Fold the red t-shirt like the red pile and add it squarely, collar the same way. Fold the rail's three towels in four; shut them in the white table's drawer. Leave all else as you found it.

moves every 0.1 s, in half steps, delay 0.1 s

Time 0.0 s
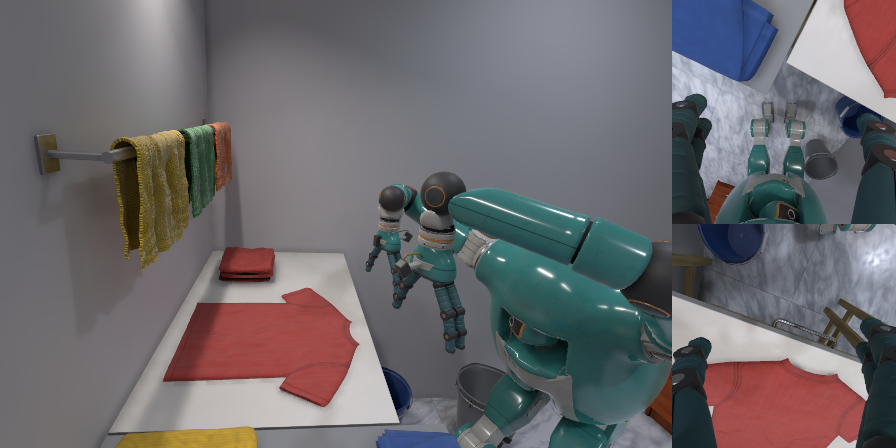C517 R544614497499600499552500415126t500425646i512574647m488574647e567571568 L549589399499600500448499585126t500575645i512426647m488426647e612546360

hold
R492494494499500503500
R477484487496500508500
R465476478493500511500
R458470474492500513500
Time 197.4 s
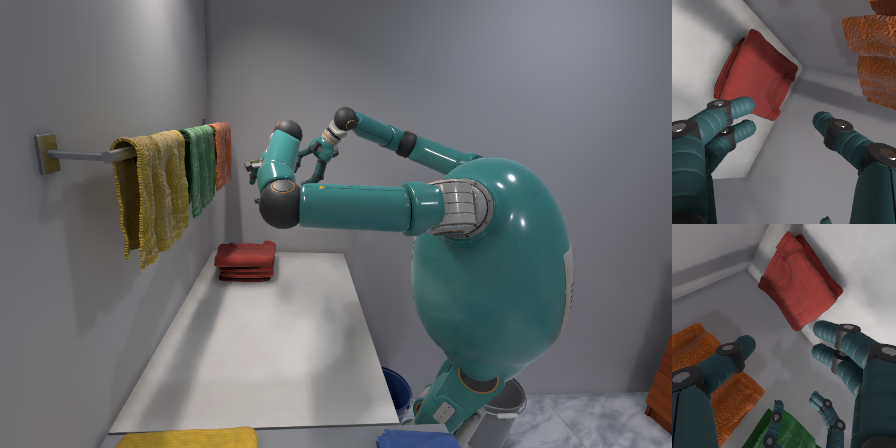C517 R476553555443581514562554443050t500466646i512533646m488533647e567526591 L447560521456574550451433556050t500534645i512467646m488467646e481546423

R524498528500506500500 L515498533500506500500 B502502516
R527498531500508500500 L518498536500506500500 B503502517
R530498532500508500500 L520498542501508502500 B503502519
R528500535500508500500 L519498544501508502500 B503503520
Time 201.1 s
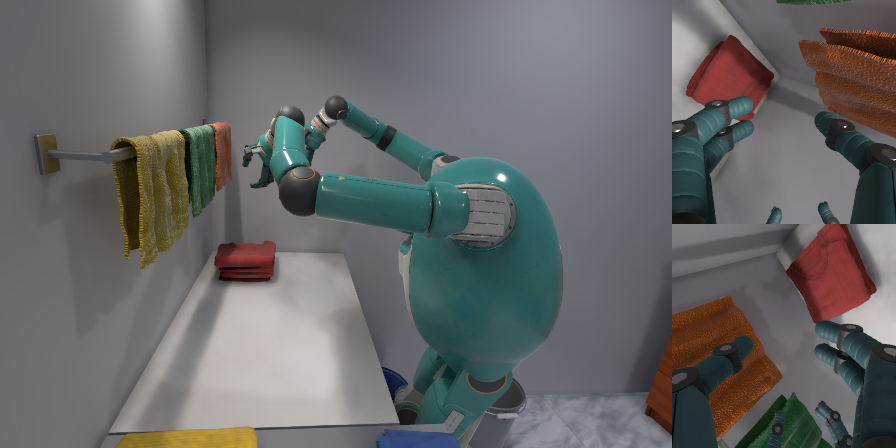C517 R463541558435574515564565459055t500464646i512535646m488535647e549522600 L443547520446567551446426540054t500536645i512465646m488465646e490539424

R441442519516482511500 L484434503515480506500
R439442520518482511500 L482434502516478505500
R441442519519482513500 L482434502516478505500
R441444519519482513500 L484436501515480506500
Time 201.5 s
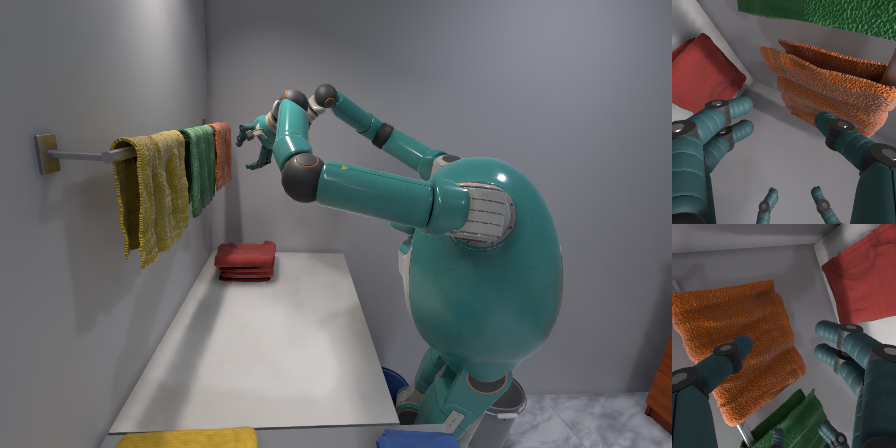C517 R450528562427567515563574477055t500464646i512535646m488535647e545520597 L439532521436560549443421522054t500536645i512465646m488465646e491532428

R447448518516484511500 L484440501514482504500
R451454516514484510500 L485446501514484504500
R456458514513486508500 L488452502512486504500
R460462513511488509500 L488456502509486503500
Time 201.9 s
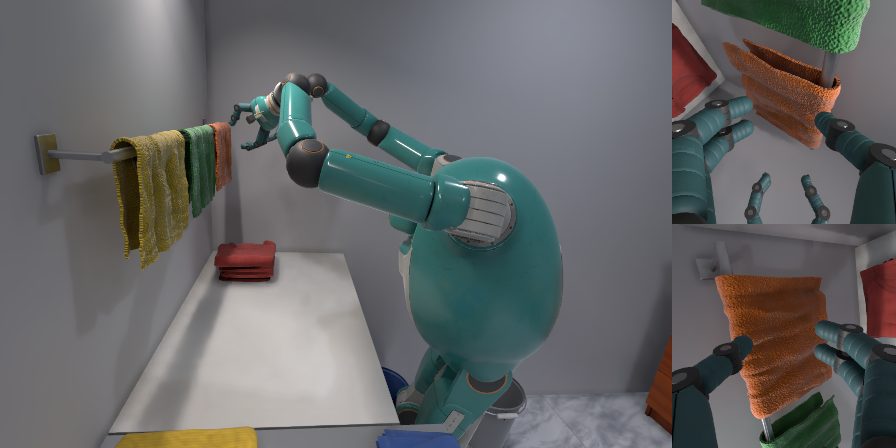C517 R438516566420559513559581494055t500464646i512535646m488535647e541517592 L435519521428552545444418506054t500536645i512465646m488465646e493526431

R464464512511490507500 L490460501509488503500
R470470510508492506500 L492466501508490504500
R482484504506494504500 L494482502504494501500
L498494501
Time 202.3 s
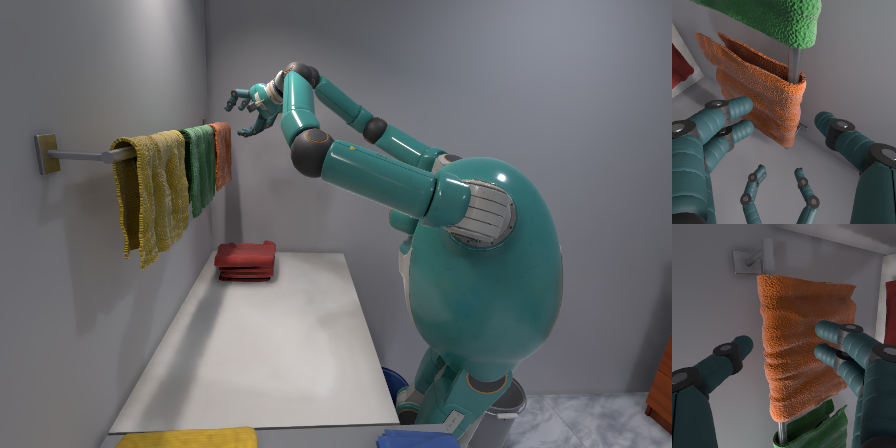C517 R430509569417554511555583505055t500464646i512535646m488535647e537515588 L433510521423548542446416495054t500536645i512465646m488465646e494522435

hold
hold
R493502504 L492504503
R486504509500502500500t500504500i500497500m500497500 L485506507t500496500i500503500m500503500
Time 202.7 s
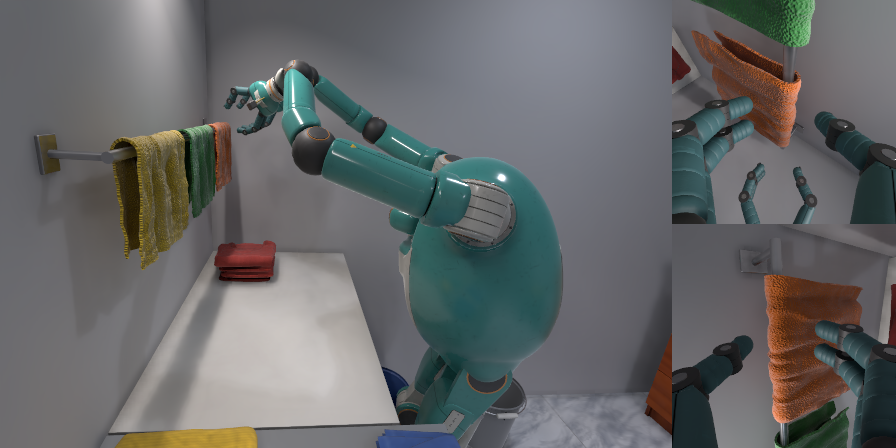C517 R429508569416553511554584507055t500464646i512535646m488535647e537515588 L433509521422548541446416494054t500536645i512465646m488465646e495521435

R482508510t500502500i500498500m500498500 L482508510t500498500i500502500m500502500
R480508509t500505499i500496500m500496499 L481508513t500495500i500504500m500504500
R476510510503502501500t500500499i500499500m500499500 L479510513t500500501i500501500m500501500
R472512511t500499500 L475512514t500501500
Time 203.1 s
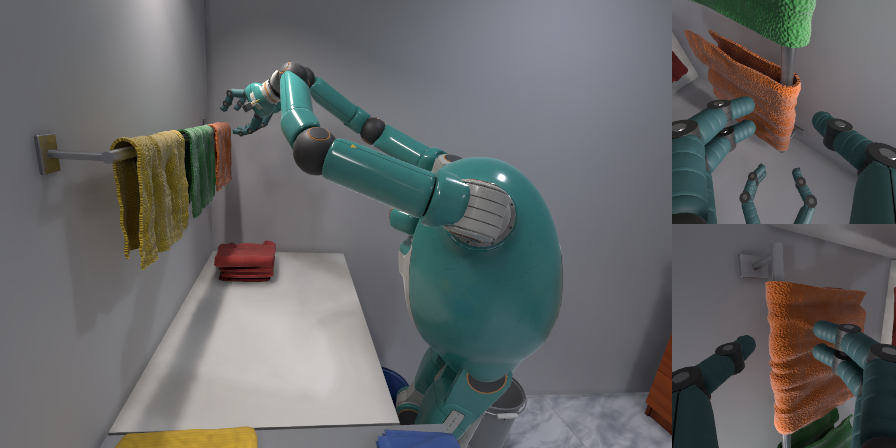C517 R426509571416553511554584506050t500466645i512533646m488533647e535516586 L429511523422548541445416494049t500533645i512467646m488467646e495521438

R470514512i500501500 L473512515i500499500m500499500
R470514512500502500500 L472514518501500497500
R470514512 L472514518
R469514508503502501500 L474514517
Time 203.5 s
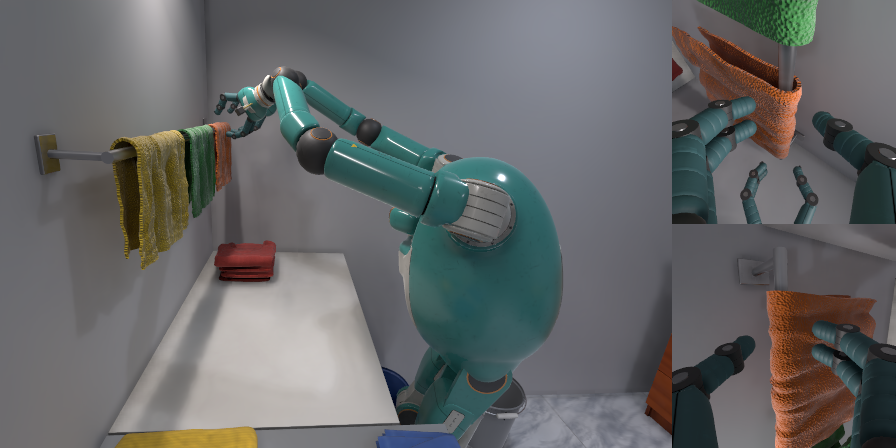C517 R419512573416553513554584506050t500466645i512533646m488533647e531517582 L423514526423548541445417494050t500534645i512467646m488467646e496522443

R471516508 L475514513
R473516507 L475514513
R477514506 L477514514
R480512504 L481512513
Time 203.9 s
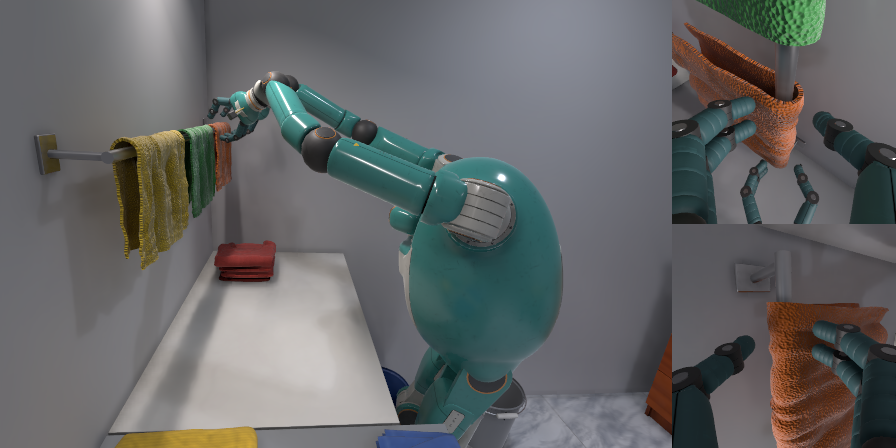C517 R413516575416553514554584507051t500465645i512533646m488533647e527518577 L417517529423548541444417494050t500534645i512467646m488467646e498521448

R482512502 L484510509
R485510501 L487508506
R491506499 L492506503
hold
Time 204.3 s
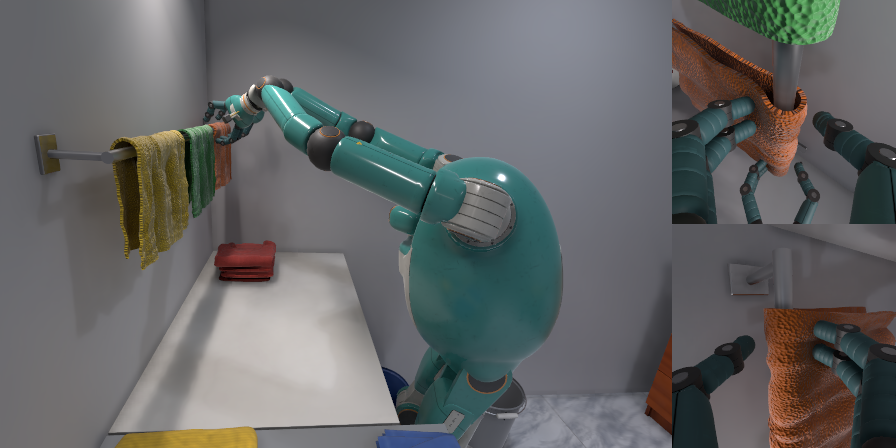C517 R409518576416553514554584507051t500465645i512533646m488533647e525519574 L414519532423548541444417494050t500534645i512467646m488467646e501521453

hold
hold
L500502500
hold
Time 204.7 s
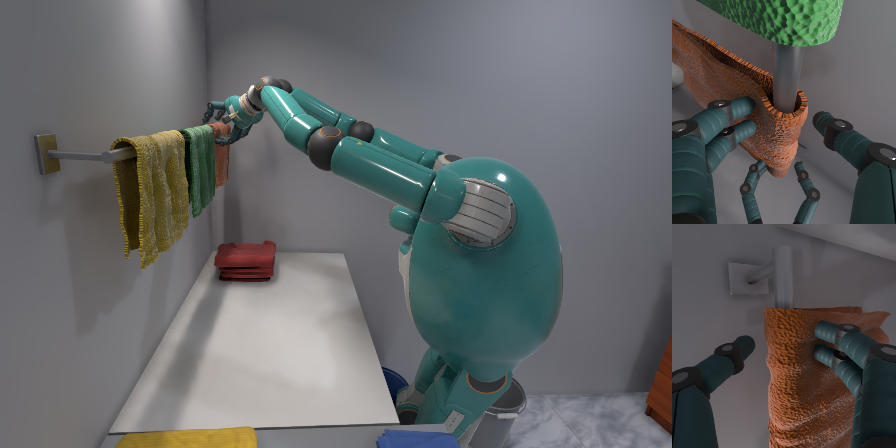C517 R408519576416553514554584507051t500465645i512533646m488533647e525519573 L413520532423548542445417494050t500534645i512467646m488467646e501521453

hold
hold
hold
hold
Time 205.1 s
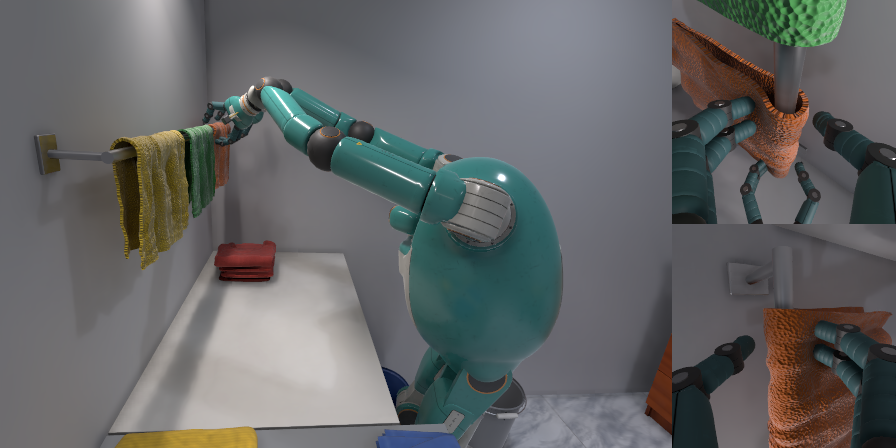C517 R408519576416553514554584507051t500465645i512533646m488533647e525519573 L413520532423548541445417494050t500534645i512467646m488467646e501521453

hold
hold
hold
hold
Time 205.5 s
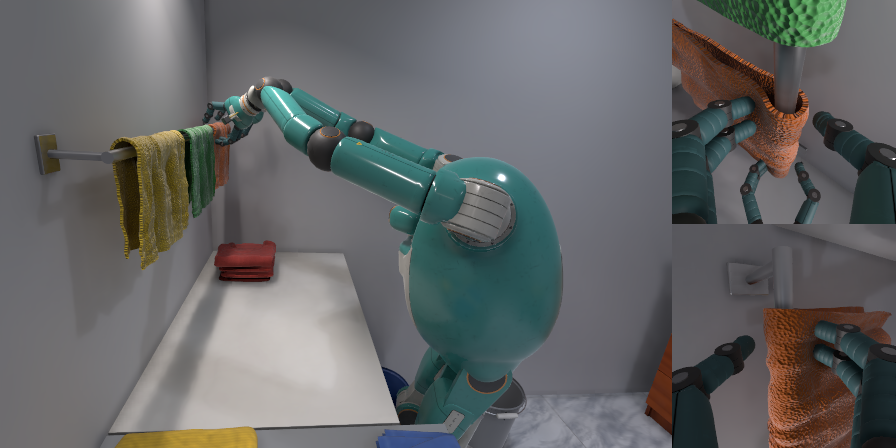C517 R408519576416553514554584507051t500465645i512533646m488533647e525519573 L413520532423548541445417494050t500534645i512467646m488467646e501521453

hold
hold
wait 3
Rt500505500i500495500m500495500 Lt500495500i500505500m500505500
hold
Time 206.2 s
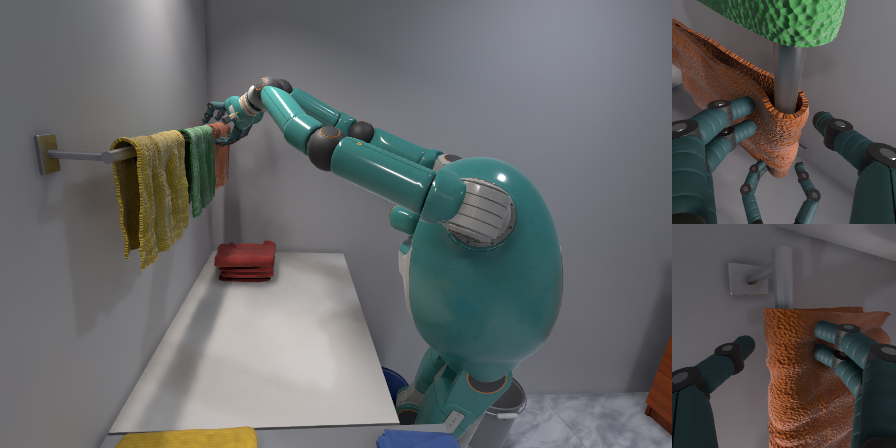C517 R408519576416553514554584507051t500465645i512533646m488533647e525519573 L413520532423548541445417493050t500534645i512467646m488467646e501521453

Rt500505500i500495500m500495500 Lt500495500m500505500
Rt500505500i500495500m500495500 Lt500495500i500505500m500505500
Rt500505500i500495500m500495500 Lt500495500i500505500m500505500
Rt500505500i500495500m500495500 Lt500495500i500505500m500505500
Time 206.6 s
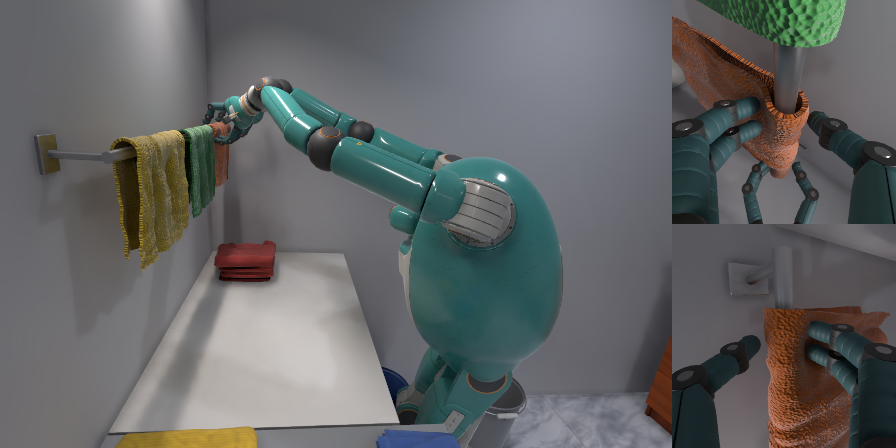C517 R408519576416553514554584507039t500471645i512527646m488528647e525519573 L413520532423548541445417493039t500529645i512472646m488473646e501521453

Rt500505500i500495500m500495500 Lt500495500i500505500m500505500
Rt500505500i500495500m500495500 Lt500495500i500505500m500505500
Rt500505500i500495500m500495500 Lt500495500i500505500m500505500
Rt500505500i500495500m500495500 Lt500495500i500505500m500505500
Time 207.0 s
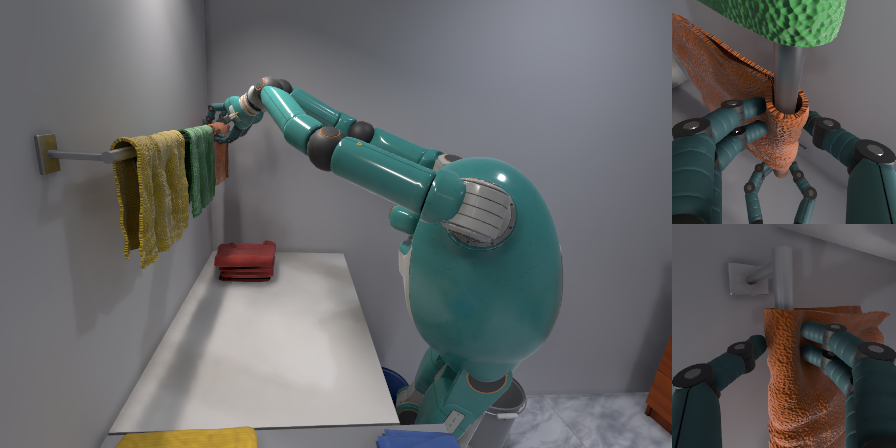C517 R408519576416553514554584507027t500477645i512522646m488522647e525519573 L413520532423548541445417494027t500523645i512478646m488478646e501521453

Rt500505500i500495500m500494500 Lt500495500i500505500m500505500
Rt500505500i500495500m500494500 Lt500495500i500505500m500505500
Rt500505500i500494500m500493500 Lt500494500i500505500m500505500
Rt500506499i500493499m500492499 Lt500498499i500506499m500506499
